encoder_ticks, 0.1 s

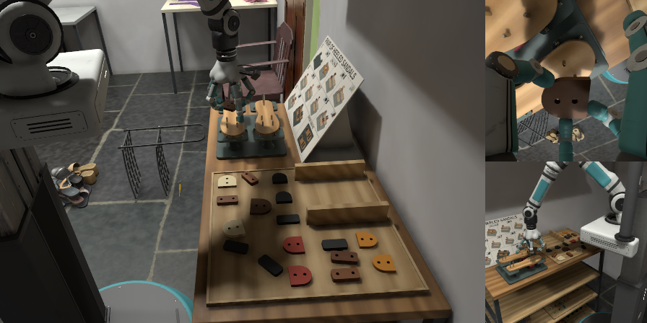R joints -31 40 110 -1 30 -137, 486 254 947, 0 -1 -100, -98 21 0, 52, tips 0 -34 136, 93 -30 143, 20 27 134, -20 27 134, -94 -31 143. Torso joints 815. Base. Camera 297 -762 1442, 17 81 -56, 97 -24 -4
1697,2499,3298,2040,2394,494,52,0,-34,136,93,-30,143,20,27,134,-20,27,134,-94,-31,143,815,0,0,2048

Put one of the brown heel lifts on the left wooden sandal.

1647,2549,3201,2049,2443,377,37,0,-30,134,93,-30,143,18,24,133,-19,24,133,-93,-30,143,815,0,0,2048
